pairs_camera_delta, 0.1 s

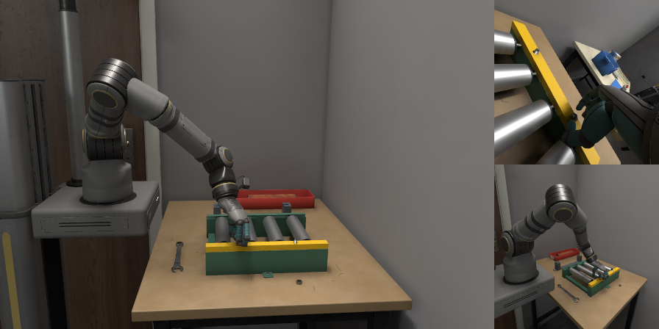R -21 194 965, -1 98 21, 42 19 -89, 14, tips 14 20 90, 14 58 92, 6 36 62. Base. Camera 465, 1 -98 -21

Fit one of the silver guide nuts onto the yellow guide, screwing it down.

position x=+1 y=+0 z=+0 rotation rx=+0.4 ry=-36.6 rz=-7.8 grip=+1 thumb thumb_x=+0 thumb_y=+0 thumb_z=+0 index index_x=+0 index_y=+0 index_z=+0 middle middle_x=+0 middle_y=+1 middle_z=+0
